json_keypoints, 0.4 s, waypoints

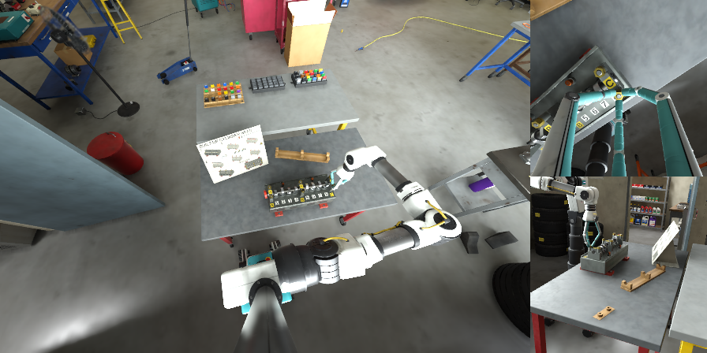R 375 -519 181, 0 0 -100, -94 -33 0, 12, tips 0 -12 199, 12 6 199, -10 7 199. Base. Camera 43 -27 1135, 45 -10 -89, -23 -97 -1
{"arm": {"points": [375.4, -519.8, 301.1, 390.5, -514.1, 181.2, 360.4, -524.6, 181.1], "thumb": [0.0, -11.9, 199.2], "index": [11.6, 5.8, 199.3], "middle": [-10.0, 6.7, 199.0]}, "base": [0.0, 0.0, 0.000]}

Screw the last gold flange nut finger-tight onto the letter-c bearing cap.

{"arm": {"points": [374.6, -520.1, 301.0, 384.0, -523.4, 181.0, 365.5, -515.8, 181.1], "thumb": [0.0, 0.9, 194.9], "index": [-2.6, -1.2, 193.5], "middle": [4.6, -2.9, 193.0]}, "base": [-0.2, -1.1, 0.000]}
